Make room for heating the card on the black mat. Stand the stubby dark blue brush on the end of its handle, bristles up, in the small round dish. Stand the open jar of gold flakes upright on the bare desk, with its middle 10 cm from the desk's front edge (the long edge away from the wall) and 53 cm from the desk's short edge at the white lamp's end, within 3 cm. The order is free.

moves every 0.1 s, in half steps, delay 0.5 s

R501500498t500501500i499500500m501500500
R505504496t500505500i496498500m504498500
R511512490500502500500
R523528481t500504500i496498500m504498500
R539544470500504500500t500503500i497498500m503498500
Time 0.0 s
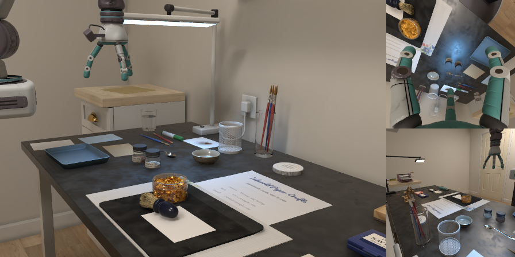C513 R449527516500600500446500584119t500431623i559534623m441534623e403438511

R551556461500506500500t500502501i496497501m504497501
R560566454t500511502i484491503m516491503
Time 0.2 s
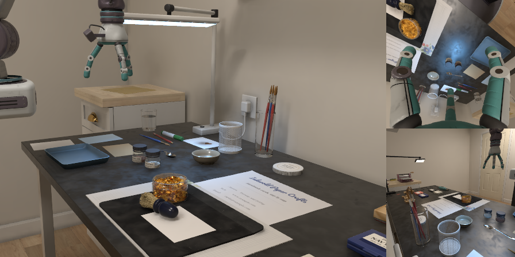C513 R449527515500600500446500584119t500433623i558533623m442533623e403438511

R562570450501504498500t500502501i496498501m504498501
R562572450t500509501i488493501m512493501
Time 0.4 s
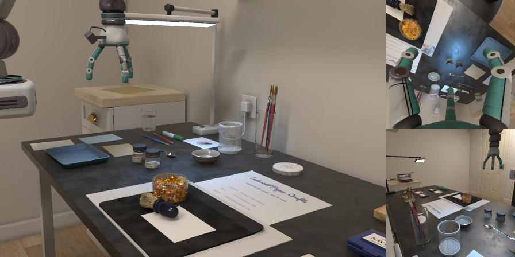C513 R451530514500600500447500585114t500436623i555532623m445532623e406439511

R562572450t500496498i507504497m493504497
R562572450t500496498
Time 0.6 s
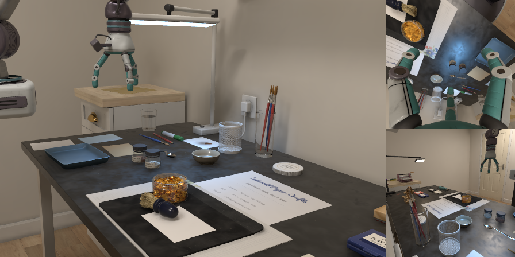C513 R456536510499600500449500586110t500438624i553531624m447531624e413443509

R560574454499502497500
R556576456i505503499m495503499
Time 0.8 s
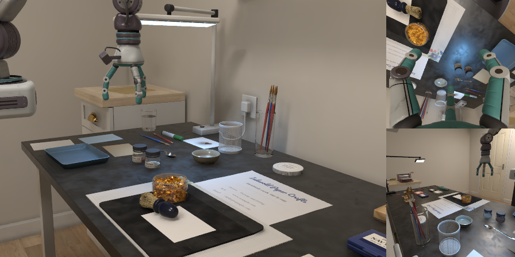C513 R463543504499600500450500586094t500444625i545526626m455526626e422448507

R550574462499502497500
R542570469499504497500
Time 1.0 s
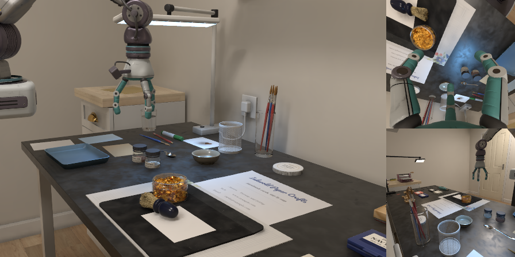C513 R471553498499600500450499587094t500444624i545526625m455526625e429455504

R530556476
R519536483
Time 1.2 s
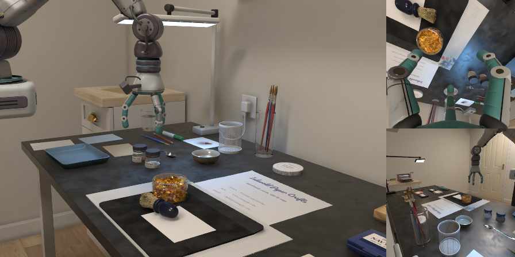C513 R478561493499600500451499587105t500440623i551529623m449529623e436463500

R510518492
R502506497500502500500
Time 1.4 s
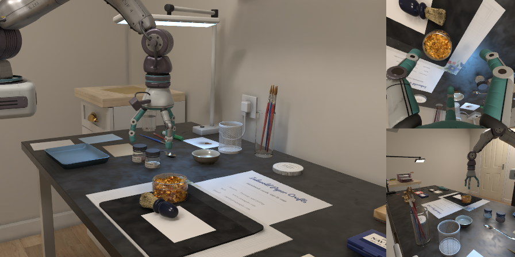C513 R482567490499600500451500587107t500440623i552530623m448530623e441472498

hold
hold
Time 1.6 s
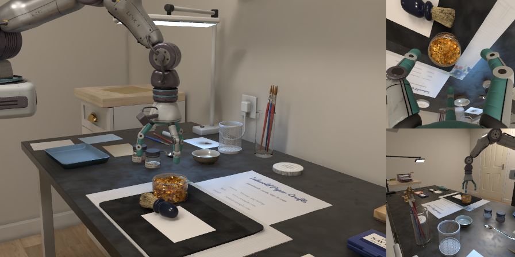C513 R485574487500600500452500588108t500440623i553530623m447530623e444479496

hold
hold
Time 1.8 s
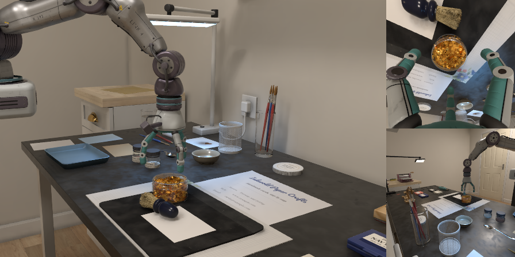C513 R487576486500600500452500588108t500440623i553531623m447531623e445482495

R500506500
R500516500
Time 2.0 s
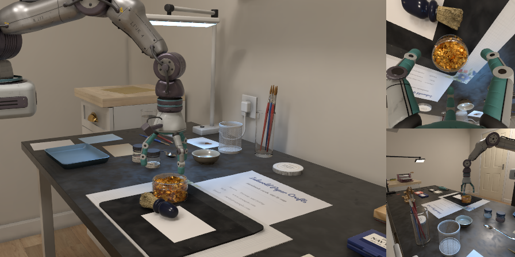C513 R487576486499600500453500588108t500440623i553531623m447531623e445482495

R500532500
R497544501
R497548501
R498546499t500502500i499499500m501499500
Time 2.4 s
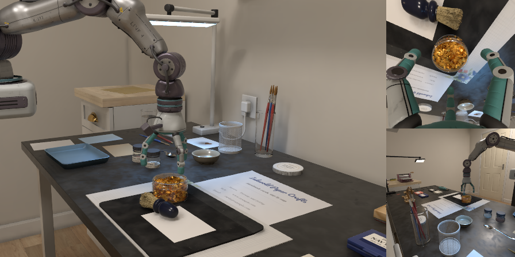C513 R487576486500600500453500588108t500440623i553531623m447531623e445482495

R498534499t500506501i494496502m506496502
R498522499t500502500i497498500m503498500
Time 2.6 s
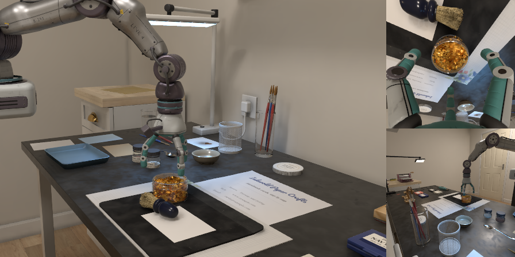C513 R487579486500600500453500588108t500440623i553531623m447531623e446485495

R500510500t500503501i496497501m504497501
Rt500506501i492495501m508495501
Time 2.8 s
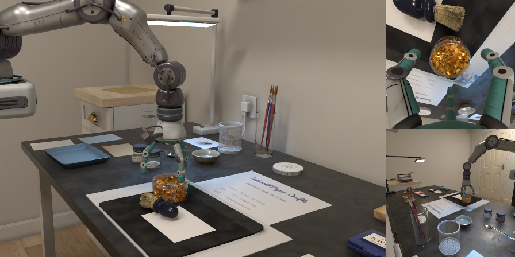C513 R487584486499600500453500588108t500440623i553531623m447531623e447489495

Rt500498500i501501500m499501500
Rt500501500i497498500m503498500
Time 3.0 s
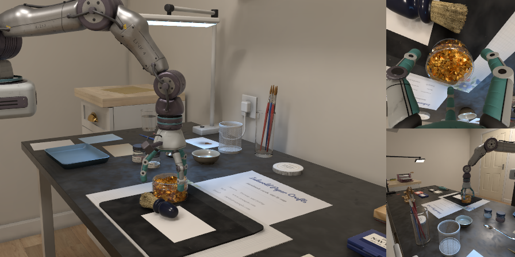C513 R487589486499600500453500588107t500441623i552530623m448530623e448492494

Rt500501499i499500499m501500499
Rt500504499i499499499m501499499
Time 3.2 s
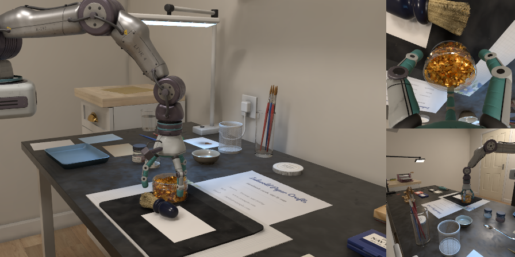C513 R487591486499600500453500588100t500443623i549528624m451528624e448493494

Rt500504499i498499499m502499499
Rt500504500i497498500m503498500
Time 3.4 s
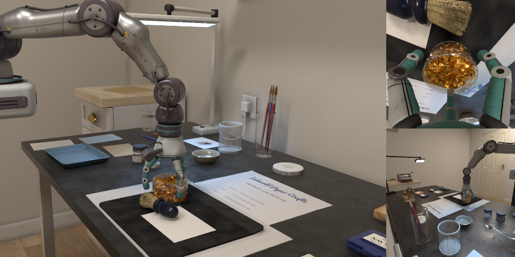C513 R487591486500600500453500588093t500446624i546526624m454526624e448493494

Ri496498500m504498500
Rt500503500i496498500m504498500
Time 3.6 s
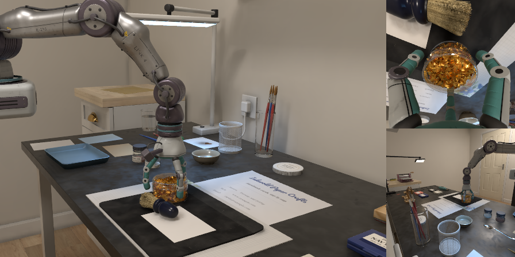C513 R487591486500600500453500588093t500445624i545526624m455526624e448493494

Rt500503500i496498500m504498500
Rt500503500i496498500m504498500
Rt500499500i498499500m502499500
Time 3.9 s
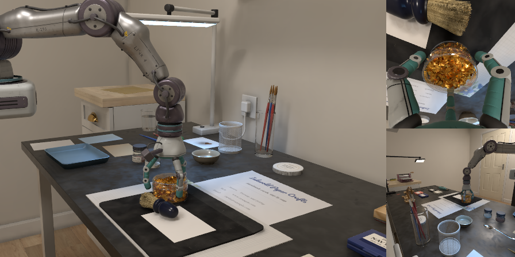C513 R487591486500600500453500588089t500449623i544525623m456525623e448493494

Rt500504500i493496500m507496500
Rt500508500i488493499m512493499
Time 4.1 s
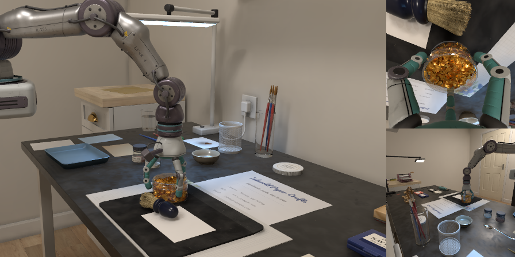C513 R487591486500600500453500588083t500451623i541524623m459524623e448493494

Rt500510500i487493499m513493499
R497492501
R497482501
R497468501
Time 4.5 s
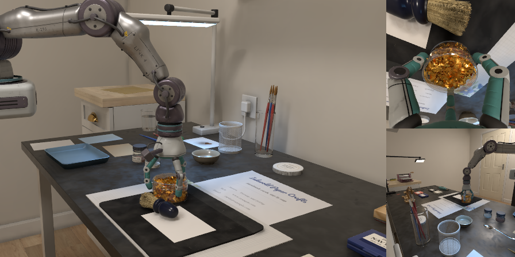C513 R487591486500600500453500588080t500452623i540523623m460523623e448493494

R496456502
R491450507500498500500
R486454508
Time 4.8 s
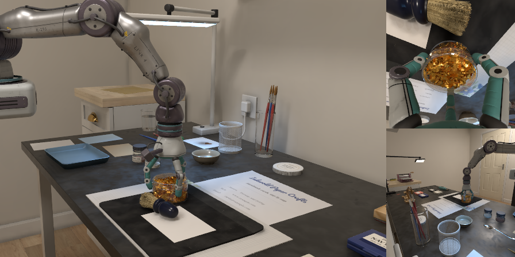C513 R487590486500600500453500588079t500452623i539523623m460523623e448493494

R486466508
R490478506
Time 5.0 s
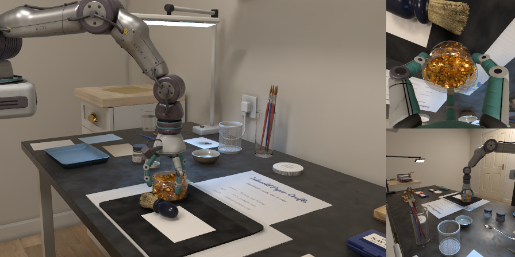C513 R487587486500600500453500588079t500452623i539523623m460523623e447490494

R495488504
hold
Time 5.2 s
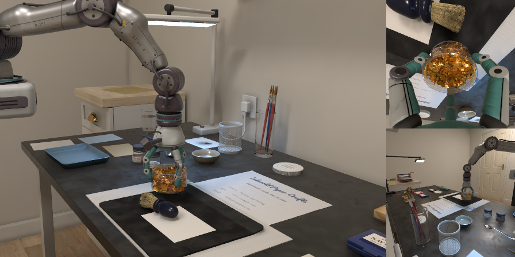C513 R486582487500600500453500588079t500452623i539523623m460523623e446485495

hold
R498500499
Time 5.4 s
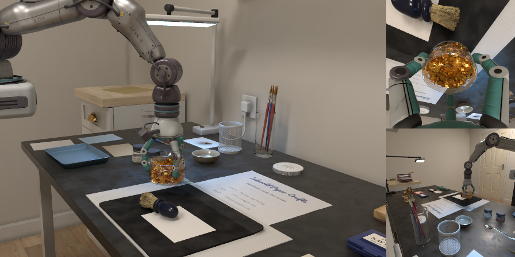C513 R484578487500600500452500588079t500452623i539523623m460523623e445481496

hold
hold
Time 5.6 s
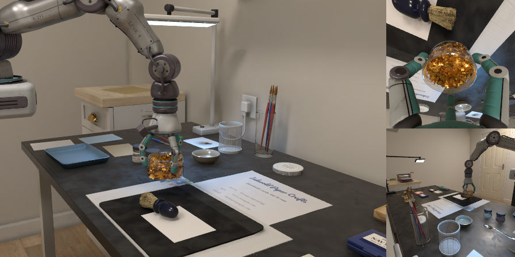C513 R484577488500600500452500588079t500452623i539523623m460523623e444480496

R490500506500498500500
R478498513500496500500
R459498527500494500500
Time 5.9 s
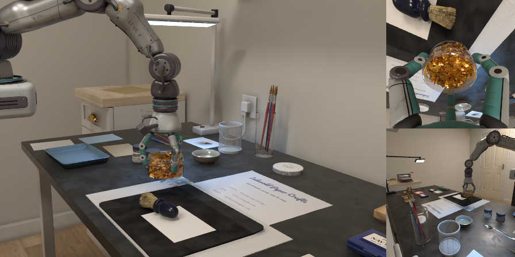C513 R484577488500600500452500588079t500452623i539523623m460523623e444480496

R443498538500492500500
R425498549500490500500t500511499i486492498m515492498
R416498555500486500500
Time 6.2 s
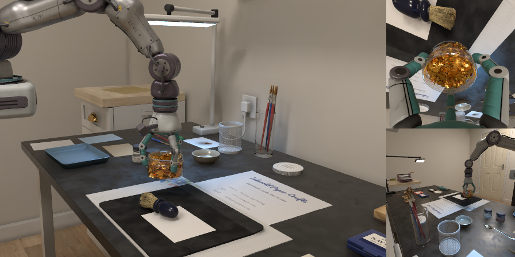C513 R483577488500600500452500588079t500452623i539523623m460523623e444479496

R413498558500484500500
R413498558500482500500
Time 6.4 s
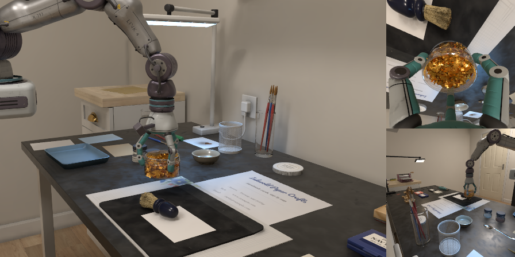C513 R479577491500600500450500587079t500452623i539523623m460523623e443477498

R412498555499480502500
R412500555501478503500
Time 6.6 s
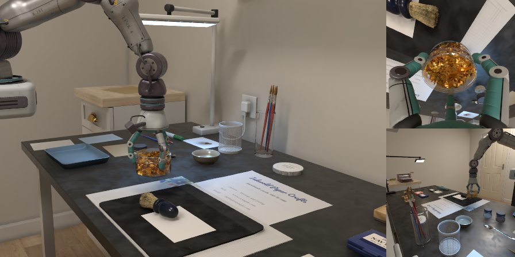C513 R472577496500600500447500585079t500453623i539523623m461523623e441472500

R414504556501476503500
R417512553500474500500
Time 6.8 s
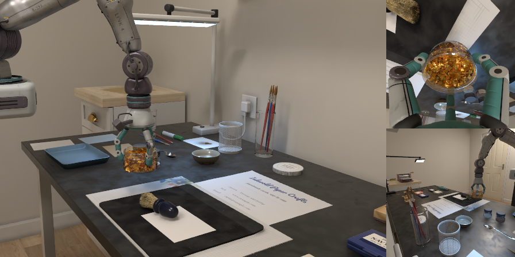C513 R463577502501600500442500581079t500453623i539523623m461523623e439468504

R436532541500478500500
R456552527499484502500
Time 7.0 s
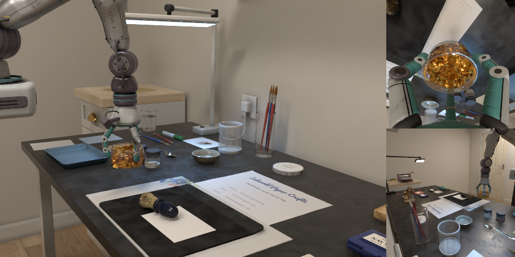C513 R453577509501600500436501577079t500453623i539523623m461523623e438465509

R477558512499490502500
R491550504
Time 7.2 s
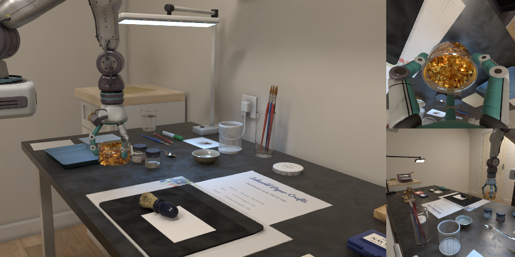C513 R444577515500600500429500571079t500453623i539523623m461523623e437464514

R498538499
R500526500500500500500
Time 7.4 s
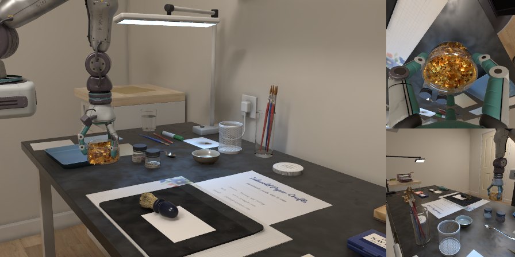C513 R437580520501600500424501564079t500453623i539523623m461523623e438466520

R498512499
hold
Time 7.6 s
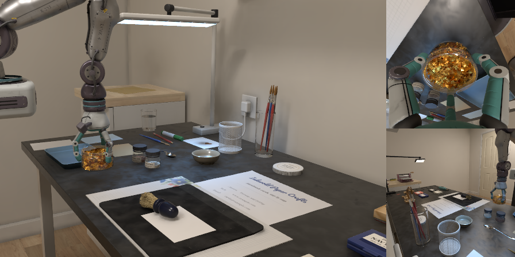C513 R434587522500600500421500561079t500453623i539523623m461523623e441473523

R501500498t500507500i490495500m510494500
R501500498t500500501i499500500m501500500
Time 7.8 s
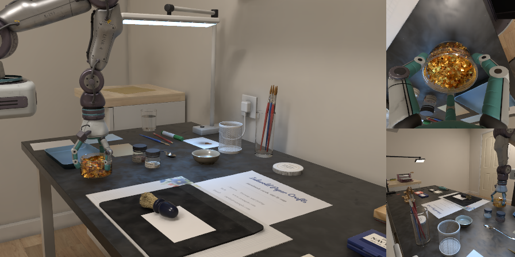C513 R434591522500600500421500561079t500453623i539523623m461523623e443478524

Rt500495500i506503500m494503500
Rt500495500i507504500m494504500
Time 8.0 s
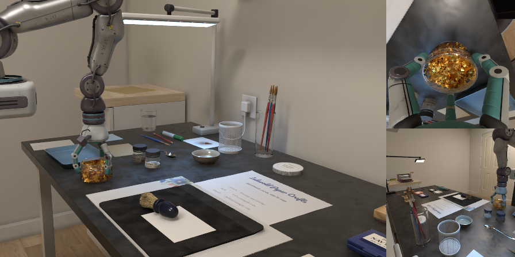C513 R434593522500600500421500561079t500453623i539523623m461523623e444480524

Rt500495500i507504500m494504500
Rt500498500i503502500m497502500
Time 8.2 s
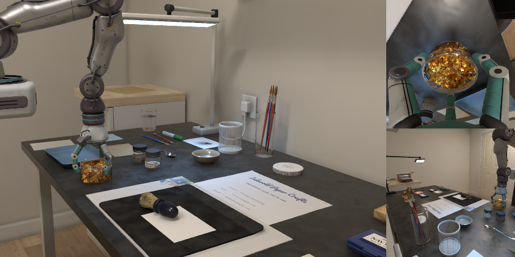C513 R434593522500600500421500561079t500453623i539523623m461523623e444480524

Rm499500500
Ri499500500
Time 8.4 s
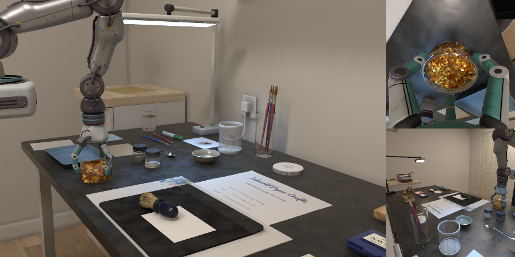C513 R434593522500600500421500561085t500450624i542524623m458524623e444480524

hold
hold
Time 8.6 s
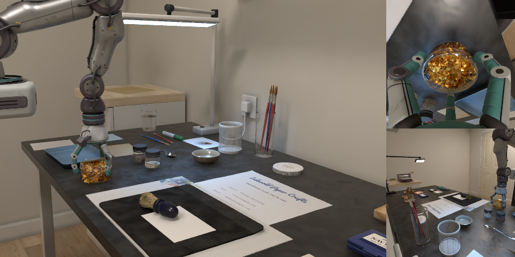C513 R434593522500600500421500561092t500447623i545526623m455526623e444480524

hold
R500488500t500497500i502501500m498501500
R501472498
R499448497
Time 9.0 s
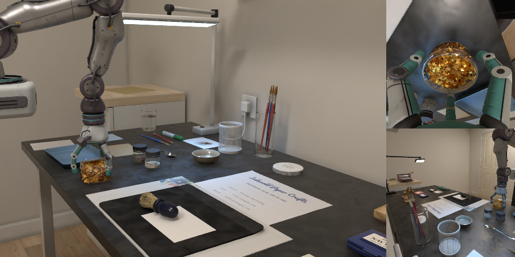C513 R434593522500600500421500561093t500447623i546527623m454527623e444480524

R501430494500502500500
R516426477501508494500
R531434456502516489500t500508500i496497500m504498500
R543462439502520480500t500513500i490494500m510494500
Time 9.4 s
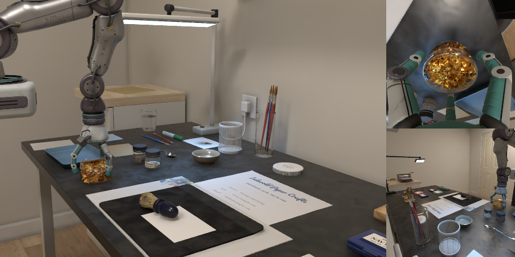C513 R434590522500600500421500561096t500445624i547527623m453527623e443477524

R548492431501520475500
R550506427499520469500i490494500m510494500
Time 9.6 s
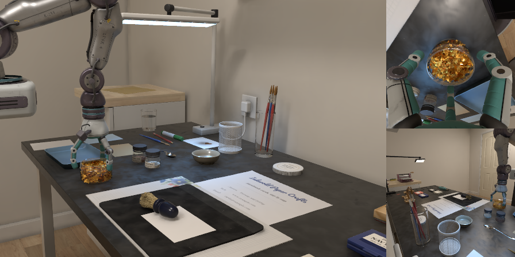C513 R434585522500600500421500561097t500444624i548528623m452528623e439469522

R550508427496518467500t500503500i490494500m510494500
R546508430494514466500t500503500i490494500m510494500
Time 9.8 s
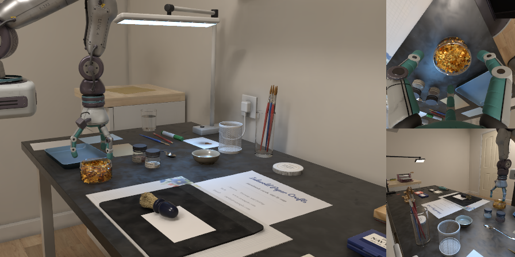C513 R436577519503600500423502564097t500444624i548528623m452528623e435462517

R543508430491512464500t500505500i496498500m504498500
R541508434489512463500t500508500i495497500m505497500
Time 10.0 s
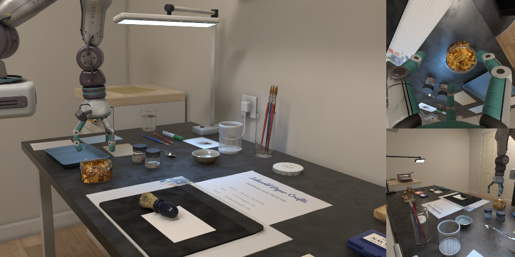C513 R441574512511599500429508570082t500453624i542524623m458524624e435461510

R541508438489510463500t500502499i496498499m504498499
R539508442486508464500t500505499i490494498m510494498
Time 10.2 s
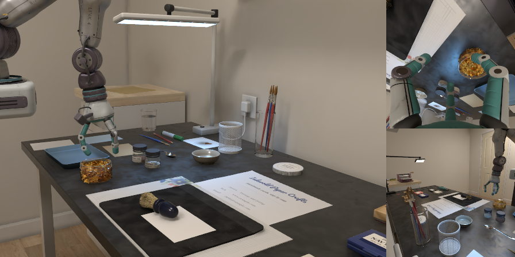C513 R447575505522598499435516575072t500457624i537521623m463521623e436463504

R536510442484506465500t500502500i498499500m502499500
R535514444484506465500t500506499i496498499m504497499
